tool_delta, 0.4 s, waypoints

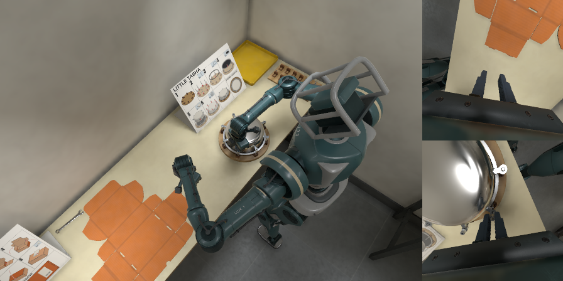R 52 1266 648, 0 100 0, 48 0 -88, 10. L -172 1216 454, -1 100 -1, -85 0 53, 26. Base. Camera 1381, -6 88 48, 100 6 0

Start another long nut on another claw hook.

R502501506501500500490 L500500500 B500500500
